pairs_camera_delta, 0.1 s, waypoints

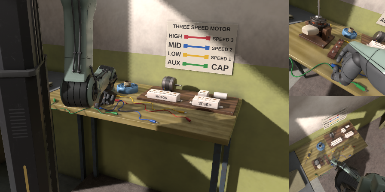R -222 55 1404, -34 85 40, 31 -30 90, 7, tips 23 36 128, 24 73 130, 8 52 89, -13 49 79. Base. Camera 1330, 2 -94 -33

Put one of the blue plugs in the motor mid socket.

position x=+0 y=+9 z=+6 rotation rx=+0.1 ry=-1.3 rz=-0.8 grip=-1 thumb thumb_x=-1 thumb_y=+2 thumb_z=+0 index index_x=-1 index_y=+0 index_z=+0 middle middle_x=+1 middle_y=+0 middle_z=+1 ring ring_x=+0 ring_y=+1 ring_z=+1 | base forward=+0 left=+0 turn_left=+0.0
